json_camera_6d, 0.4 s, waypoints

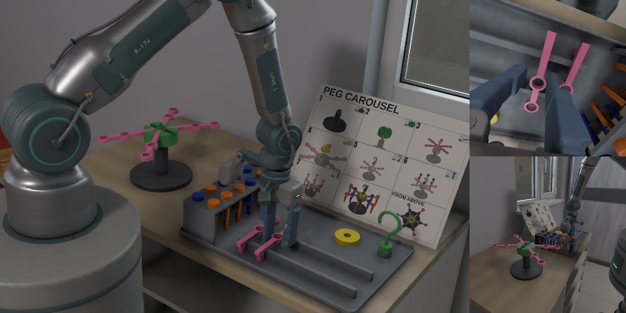R 80 177 1468, -5 90 43, -79 -30 54, 37. Base. Camera 835, 3 -90 -44
{"arm": {"position": [0.080, 0.177, 1.468], "rotation": [-0.614, 0.313, -0.724, -0.788, -0.300, 0.538], "gripper": 0.037}, "base": [0.000, 0.000, 0.000]}

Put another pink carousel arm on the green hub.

{"arm": {"position": [0.081, 0.180, 1.469], "rotation": [-0.615, 0.316, -0.723, -0.787, -0.300, 0.539], "gripper": 0.037}, "base": [0.000, 0.000, 0.000]}
